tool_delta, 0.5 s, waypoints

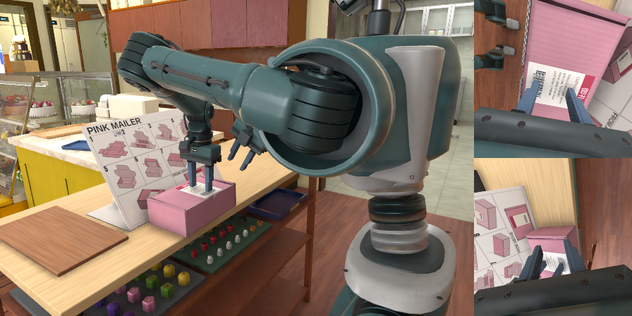R -3 287 909, -42 86 28, 72 50 -48, 38. L -108 339 864, -4 100 2, -83 -4 56, 47. Base. Camera 430, -1 29 96, 100 2 0

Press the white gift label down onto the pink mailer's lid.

R554487486479500500542 L561492441500500500533 B500500500
